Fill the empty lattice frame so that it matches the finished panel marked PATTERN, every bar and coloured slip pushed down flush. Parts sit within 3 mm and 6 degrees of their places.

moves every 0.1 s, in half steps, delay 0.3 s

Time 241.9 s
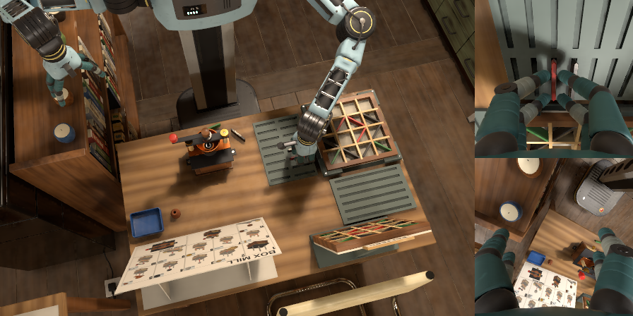C569 R387722385500600500574500568112t519434631i519566631m481566631r481434631e345701440 L546803364500600500478500597009t519513631i519488631m481487631r481512631e578724430

hold
hold
L501500503t500495500i500504500m500506500r500496500
hold
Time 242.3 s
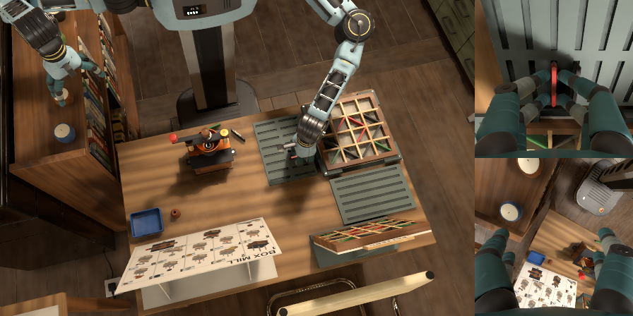C569 R387722385500600500574500568112t519434631i519566631m481566631r481434631e345701440 L546806364500600500478500597009t519513631i519488631m481487631r481512631e578725430

Lt500495500i500504500r500496500
Lt500495498i500508497m500509496r500492497
Lt500483490i500525485m500526484r500475485
Lt500473482i500539470m500539469r500462471
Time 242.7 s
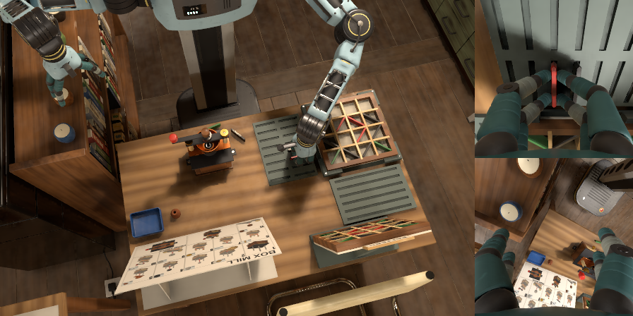C569 R387722385500600500574500568112t519434631i519566631m481566631r481434631e345701440 L546806364500600500478500597005t519510631i519489631m481490632r481511631e578725430

Lt500471479i500541465m500542463r500459465
Lt500472481m500541464r500460466
hold
hold
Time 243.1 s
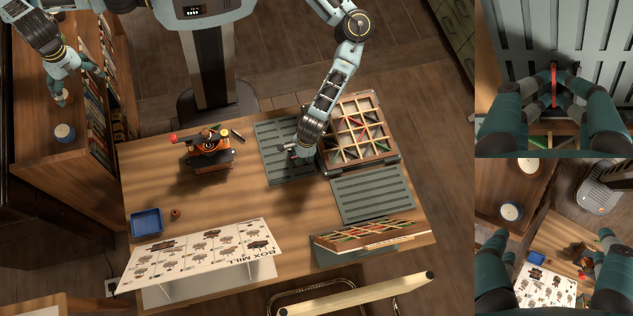C569 R387722385500600500574500568112t519434631i519566631m481566631r481434631e345701440 L546806364500600500478500598000t519507630i519491630m481492631r481508630e578725430

L501484503
L502466504500502500500e508480498
L512444507501508498500
L530430512501518498500
L563432524500536496500
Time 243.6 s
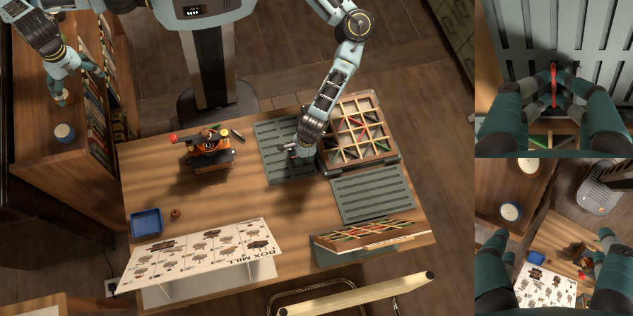C569 R387722385500600500574500568112t519434631i519566631m481566631r481434631e345701440 L546804364500600500478500598000t519507630i519491630m481492631r481508630e578724430

L596446535501554494500
L623466547500572493500
L636482553500582493500
L641494553498584492500
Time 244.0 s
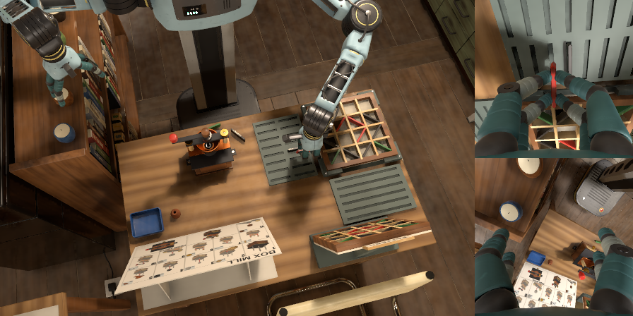C569 R387722385500600500574500568112t519434631i519566631m481566631r481434631e345701440 L552795366502600499491501600000t519507630i519491630m481492631r481508630e582719432

L635504552498576492500
L608520542500558493500e523486551
L576534530499538494500
L542532516499522497500
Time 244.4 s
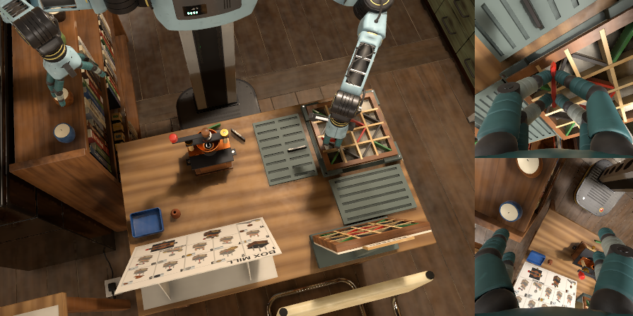C569 R387722386500600500574500568112t519434631i519566631m481566631r481434631e345701440 L574792374505600497534501594000t519507630i519491630m481492631r481508630e591715445

L519522507
L505510503t499474482i500541465
hold
hold
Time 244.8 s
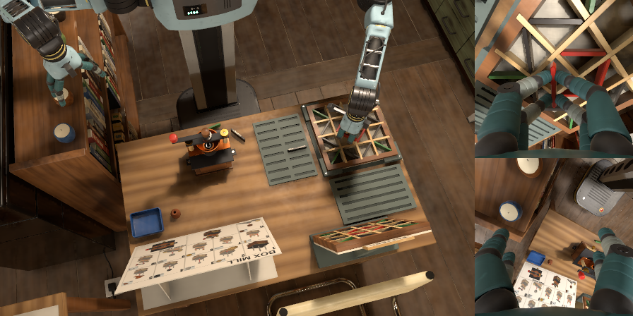C569 R387722385500600500574500568112t519434631i519566631m481566631r481434631e345701440 L586796379506600495554501584000t519507630i519491630m481492631r481508630e593714452

hold
L501500503
L501504503
L501508503497500501500
L499512502
L499512502
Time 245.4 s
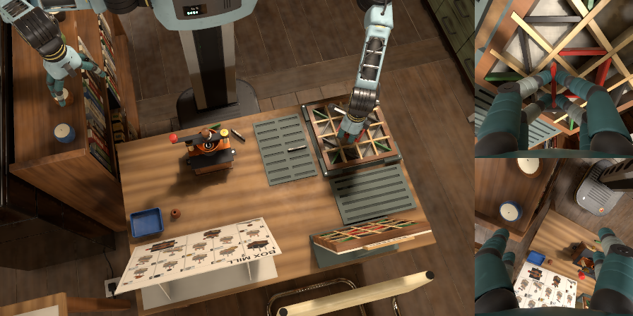C569 R387722385500600500574500568112t519434631i519566631m481566631r481434631e345701440 L587797379506600495555501584000t519507629i519491630m481492631r481508630e593714452

L496510502
L494506506
L495504504502500504500
L498504503505500508500
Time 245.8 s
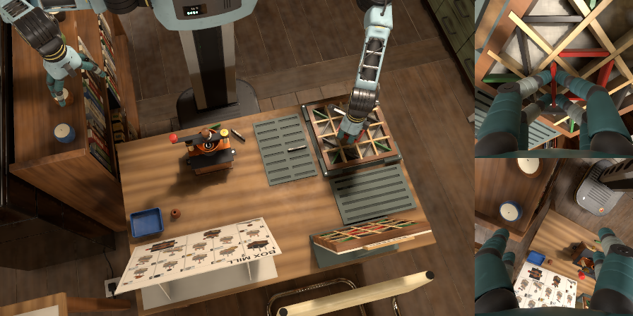C569 R387722385500600500574500568112t519434631i519566631m481566631r481434631e345701440 L587799379506600494555502584000t519507629i519491630m481492631r481508630e593715452

L502504501505500510500
L503504499505500510500
L503504499505500508500t500474483i500541464m500541463
L503504499504500505500
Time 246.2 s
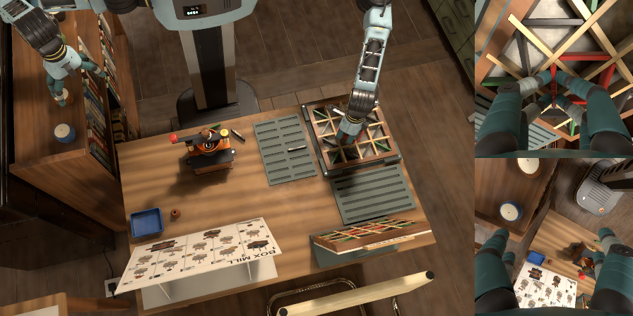C569 R387722385500600500574500568112t519434631i519566631m481566631r481434631e345701440 L586800379504600495555502584000t519507629i519491630m481492631r481508630e593715452

hold
hold
hold
hold
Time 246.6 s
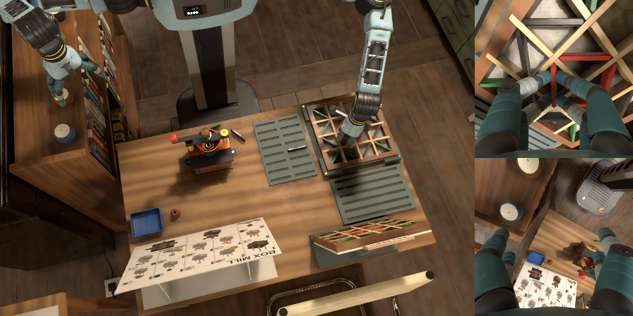C569 R387722385500600500574500568112t519434631i519566631m481566631r481434631e345701440 L586801379500600498555502584000t519507629i519491630m481492631r481508630e592716450

Lt500485492i500526483m500527483r500475484
Lt500499499i500503499m500503499r500497499
Lt500502500i500498500m500498500r500502500
L501498503t500503500i500496500m500496500r500504500
Lt500505500i500495500m500493500r500505500
Lt500507501i500494500m500492500r500507500
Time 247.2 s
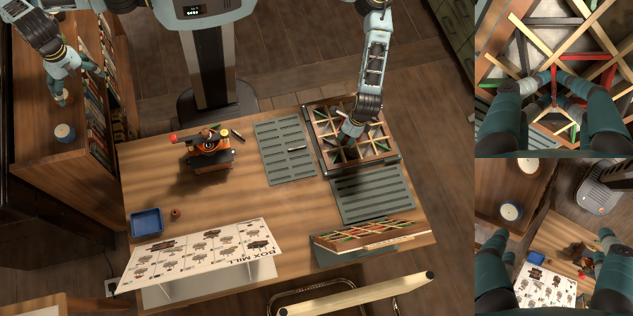C569 R387722385500600500574500568112t519434631i519566631m481566631r481434631e345701440 L587801379499600499555501584003t519509630i519490631m481491631r481510630e592716450

Lt500507501i500493500m500492500r500507501
Lt499507502i500493501m500492501r500508502
Lt499506501i500497500m500494500r500506501
L501500503t499505501i500501500m500499500r500505501
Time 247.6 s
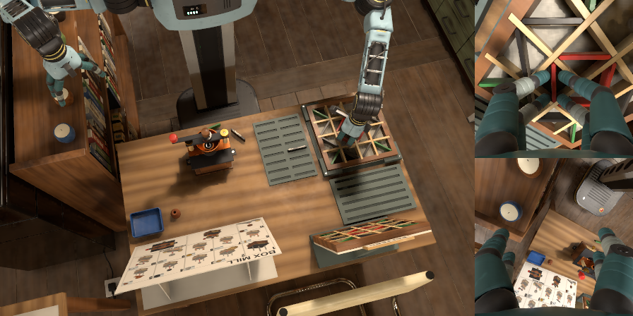C569 R387722386500600500574500568112t519434631i519566631m481566631r481434631e345701440 L587801379499600499555502584014t519515630i519485630m481485631r481515630e592716450

Li500502500m500502500r500504501
Lt500502501
hold
Lt501500501r500501501
Lm500501500r500500501
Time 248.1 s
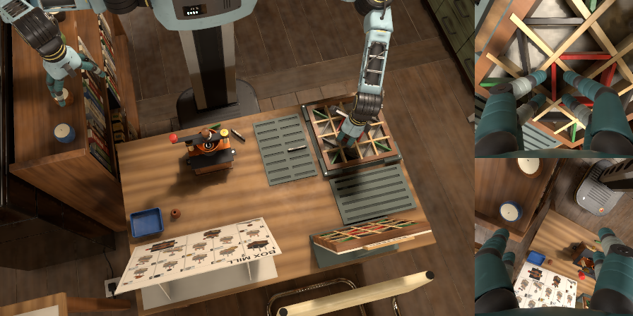C569 R387722385500600500574500568112t519434631i519566631m481566631r481434631e345701440 L586801379499600499555501584021t518520631i519483631m481482631r481519631e592716450

Lt501499501
Lr500499500
L500492504t500499500r500499500
L501484506t500499500r500498500
L508482514t500498499
L513488524503500499500
L511502523
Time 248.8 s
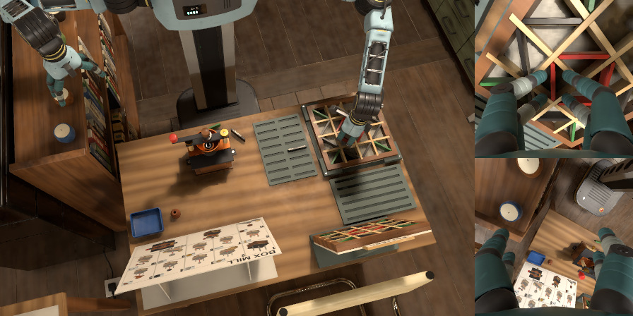C569 R387722385500600500574500568112t519434631i519566631m481566631r481434631e345701440 L587800379499600499555501584019t519518632i519483631m481483631r481519632e593716450

L508514517r500499499
L504520509501500498500
L502518504
hold
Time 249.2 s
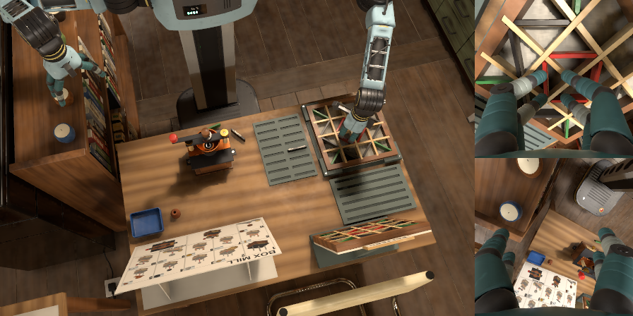C569 R387722386500600500574500568112t519434631i519566631m481566631r481434631e345701440 L588799382500600500555500584017t519517631i519483631m481483631r481517632e594715453

L501506503
Li500499501
Lm500499501
hold
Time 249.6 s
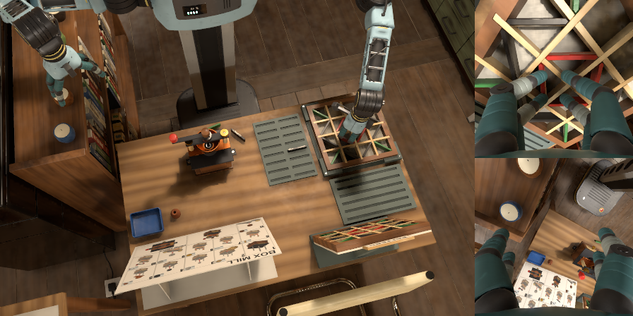C569 R387722386500600500574500568112t519434631i519566631m481566631r481434631e345701440 L589801382500600500555500584017t519517631i519484630m481484630r481516631e593716453

hold
L496488502500498500500m500498501
L488472500500494500500
L453460488500476500500i500499501
L412456479500454500500m500499500
L372468468500428500500m500501500e483502452
L350482462500410500500i500501499e472508434
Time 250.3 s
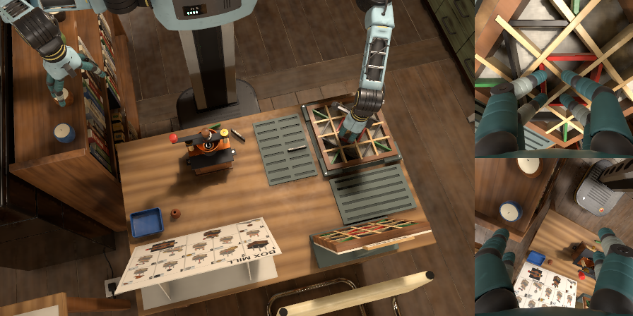C569 R387722385500600500574500568112t519434631i519566631m481566631r481434631e345701440 L588800382500600500554500584017t519517631i519483631m481483631r481516631e594715453

L340494458500402500500e460516419
L344502460500404500500e452522417
L372516468499424502500
L407528480499448502500
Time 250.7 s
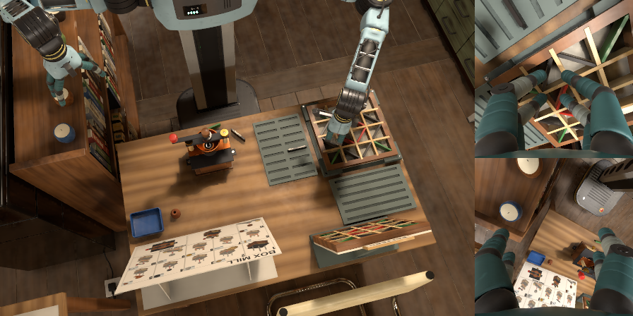C569 R387722386500600500574500568112t519434631i519566631m481566631r481434631e345701440 L571794378501600500523500597018t519517631i519483632m481483631r481516631e592715447

L447528491499472502500
L474520496
hold
hold
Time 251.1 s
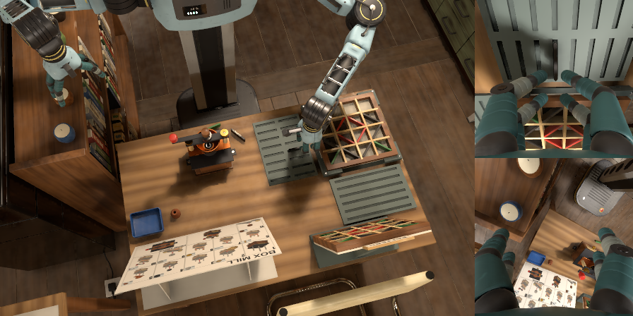C569 R387722385500600500574500568112t519434631i519566631m481566631r481434631e345701440 L547797371501600500476500597017t519517631i519484631m481484631r481516631e583720434

hold
L501500503
hold
hold
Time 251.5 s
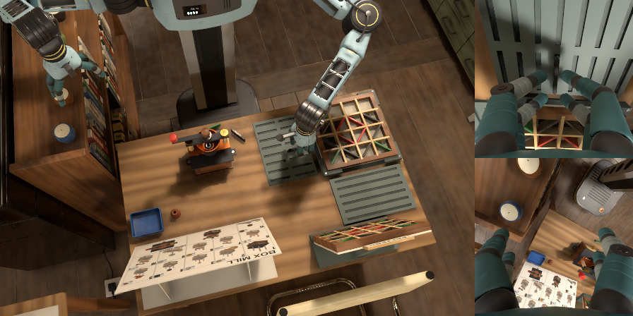C569 R387722385500600500574500568112t519434631i519566631m481566631r481434631e345701440 L545799371500600500472500596017t519517631i519484631m481484631r481516631e583721434

L500512504500506500500
L496526507500510500500
L496534507500510500500
L497532505
L500526504
L501518503
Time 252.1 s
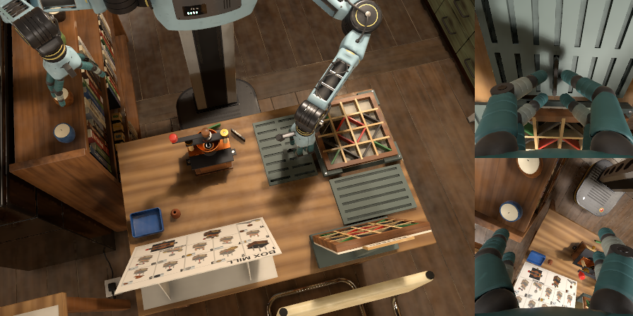C569 R387722385500600500574500568112t519434631i519566631m481566631r481434631e345701440 L545801371500600500475500597017t519517631i519484631m481484631r481516631e582721434

L501510503
L502504501
hold
Lt500495500i500504500m500506500r500496500
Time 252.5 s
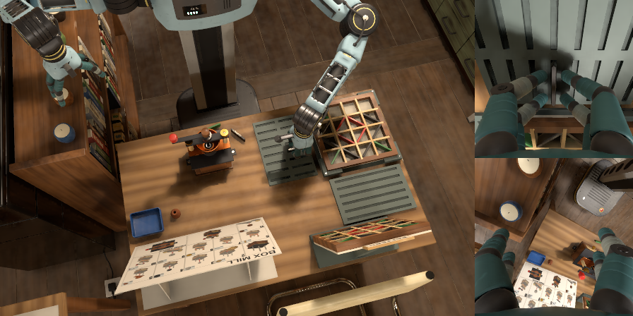C569 R387722385500600500574500568112t519434631i519566631m481566631r481434631e345701440 L545806372500600500477500597017t519517631i519484631m481484631r481516631e581723433

hold
Lt500495500
Lt500495500i500504500m500506499r500496500
Lt500495500i500504501m500506500r500496501
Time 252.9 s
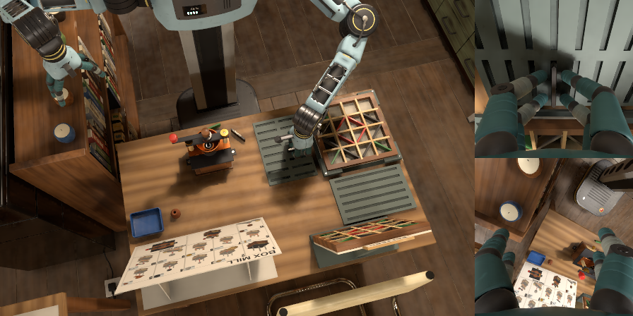C569 R387722385500600500574500568112t519434631i519566631m481566631r481434631e345701440 L545806372500600500477500597013t519514631i519485631m481486631r481515631e581724433

Lt500495500i500504500m500503500r500496500
Lt500500499i500502500m500500499r500495500
Lt500488494i500517491m500519490r500483491
Lt500477486i500533478m500535476r500468479
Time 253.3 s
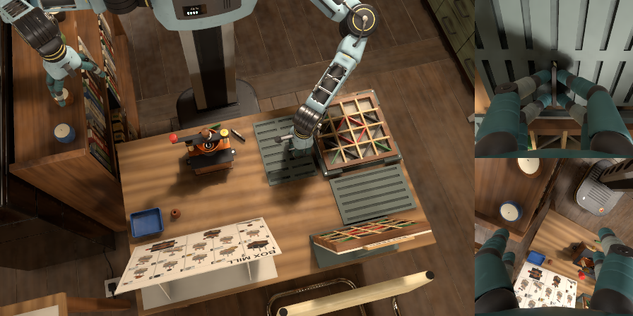C569 R387722385500600500574500568112t519434631i519566631m481566631r481434631e345701440 L545806372500600500477500597005t519510631i519489631m481490632r481511631e581724433

Lt500469479i500542464m500544462r500459465
Li500541465r500460466
Lt500471480m500542463
hold
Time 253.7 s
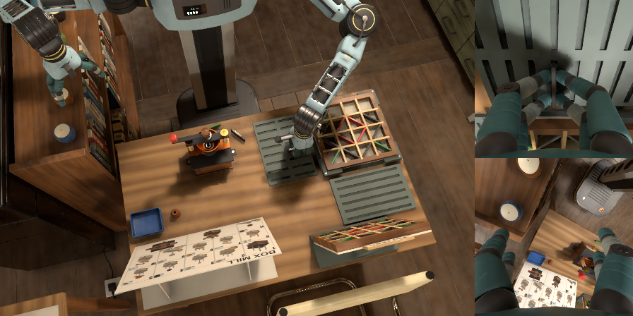C569 R387722385500600500574500568112t519434631i519566631m481566631r481434631e345701440 L545806372500600500477500597001t519508630i519491631m481491631r481509631e581724433

hold
L501480503
L502462504
L514438516500492500500
L531428533501480498500
L560434563502462497500e550460564
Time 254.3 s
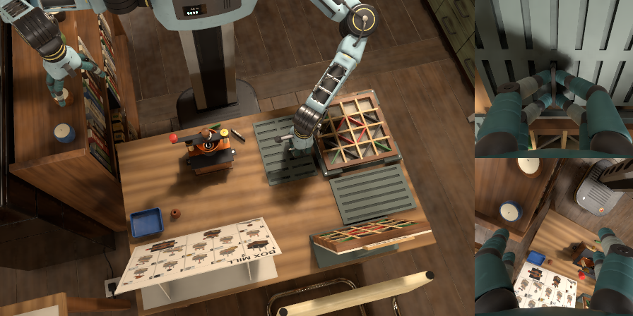C569 R387722385500600500574500568112t519434631i519566631m481566631r481434631e345701440 L545806372500600500478500597000t519507630i519491630m481492631r481508630e581723433

L588448587503444495500e556462588
L607470608504430493500t499472481e557462610
L617484616506422494500
L619496620506422494500
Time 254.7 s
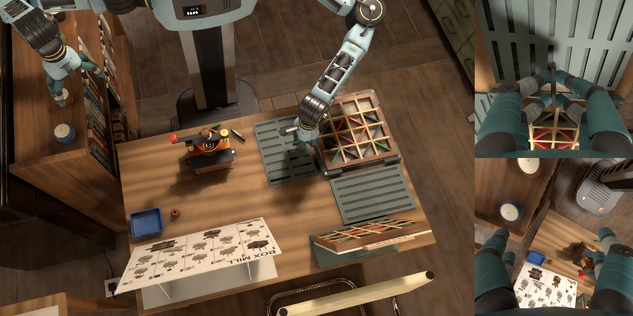C569 R387722385500600500574500568112t519434631i519566631m481566631r481434631e345701440 L549795376501600500469501595000t519507630i519491630m481492631r481508630e587719439

L615506615508426495500
L592522594508444495500
L566536569505462496500
L537534539504480498500
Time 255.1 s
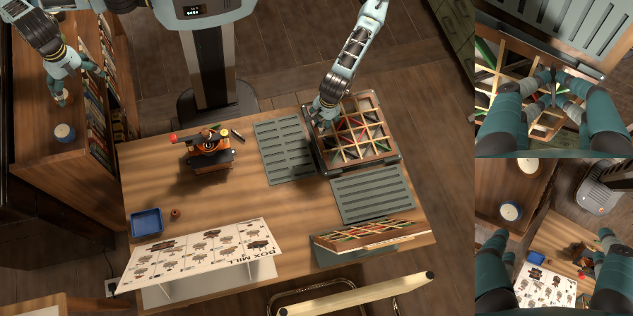C569 R387722386500600500574500568112t519434631i519566631m481566631r481434631e345701440 L567791393504600503434500575000t518507630i519491630m481492631r481508630e595713458

L518524520
hold
hold
hold
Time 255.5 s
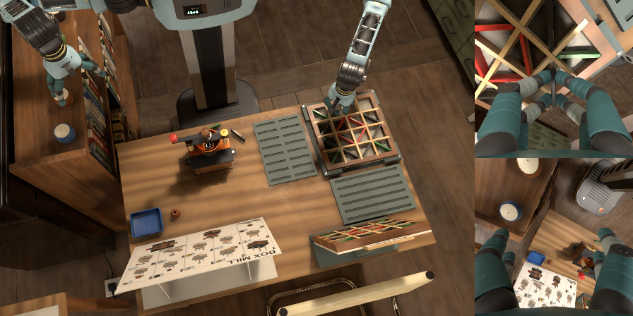C569 R387722386500600500574500568112t519434631i519566631m481566631r481434631e345701440 L580796406504600507417500555000t518507630i519491630m481492631r481508630e597711470

hold
hold
hold
L500502500t500472482
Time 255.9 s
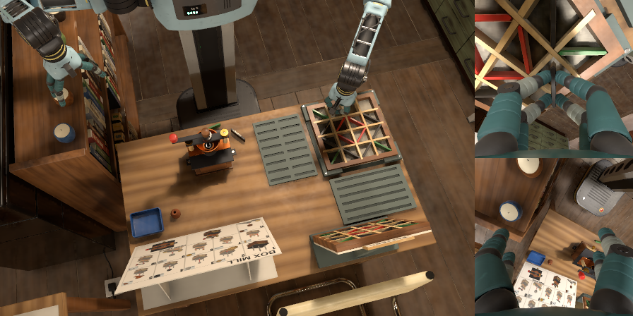C569 R387722385500600500574500568112t519434631i519566631m481566631r481434631e345701440 L580797407505600507416500554000t518507630i519491630m481492631r481508630e597711470

L499506502
L499510502498500499500
L499512502
L498512499
L497508498
L496504495
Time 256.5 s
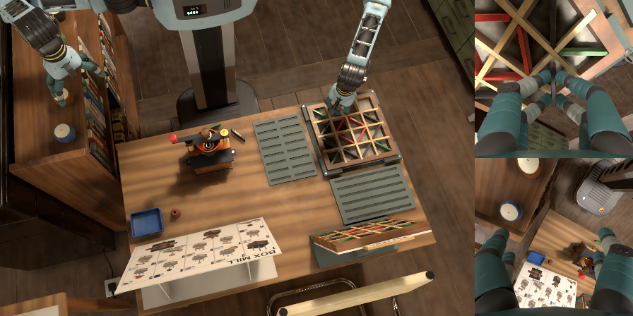C569 R387722385500600500574500568112t519434631i519566631m481566631r481434631e345701440 L580798407505600507416500554000t519507630i519491630m481492631r481508630e597711470

L498504499493500503500
L499504502490500505500
L502504504489500507500
L501504506491500506500
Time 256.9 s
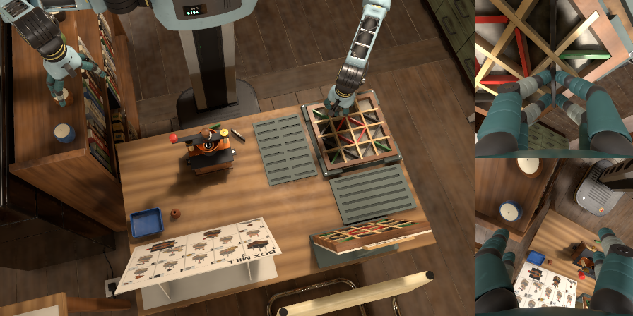C569 R387722385500600500574500568112t519434631i519566631m481566631r481434631e345701440 L580800406505600507416501554000t519507630i519491630m481492631r481508630e597712469

L502504504492500505500
L502504504
hold
hold
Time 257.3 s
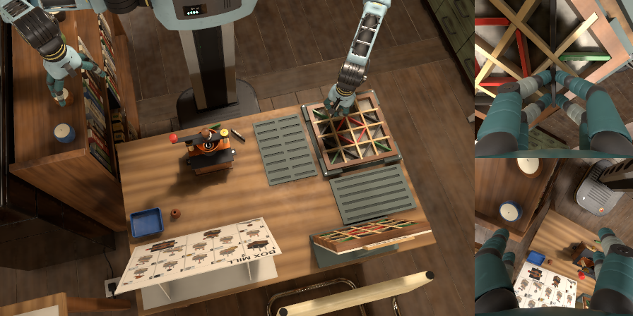C569 R387722386500600500574500568112t519434631i519566631m481566631r481434631e345701440 L580801406501600501416501554000t519507630i519491630m481492631r481508630e597711472

hold
Lt500476486i500537472m500538470r500464472
Lt500490495i500518491m500519490r500483491
Lt500501500i500499500m500499500r500501500
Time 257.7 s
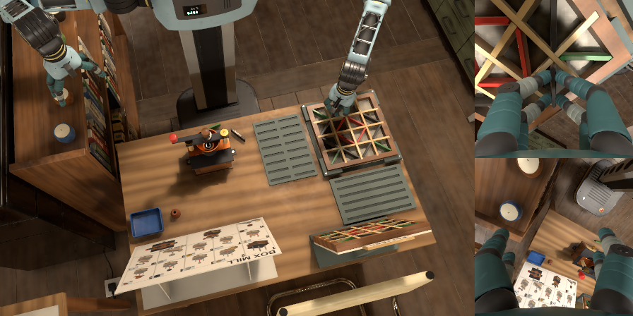C569 R387722385500600500574500568112t519434631i519566631m481566631r481434631e345701440 L580801406501600499416501554000t519507630i519491630m481492631r481508630e597711472

Lt500503500i500497500m500497500r500503500
Lt500504500i500495500m500495500r500504500
Lt500506500i500494500m500492500r500507500
Lt500506501i500493501m500492500r500508501
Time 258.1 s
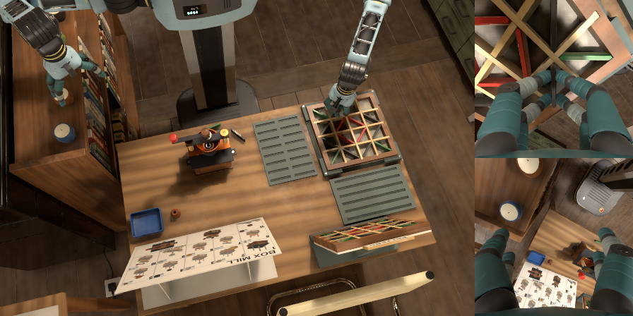C569 R387722385500600500574500568112t519434631i519566631m481566631r481434631e345701440 L580801406501600499416501554002t519509630i519490631m481491631r481509631e597711472

Lt500507501i500492501m500491500r500509501
L501502503i500493501r500507501
Lt500505501r500506501
Lm500501500
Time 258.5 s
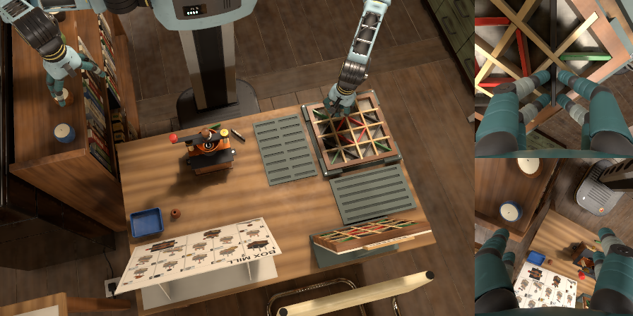C569 R387722386500600500574500568112t519434631i519566631m481566631r481434631e345701440 L580801406501600499416501554014t519514630i519485631m481485630r481514630e597711472

Lm500503500
hold
Lr500502501
Li500500501
L499498502t499502501
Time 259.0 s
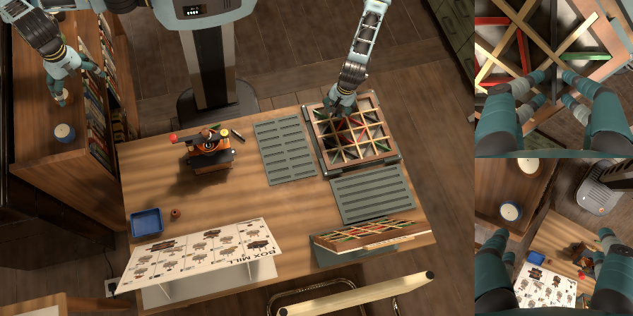C569 R387722385500600500574500568112t519434631i519566631m481566631r481434631e345701440 L580801406501600499416501554021t519518631i519480631m481483631r481518631e597711472

L502488501t499501501i500501500r500501501
L506480499i500501500r500501502
L517480492t500498500i500503499r500498500
L522492488502500501500i500503500
L518508490r500497499
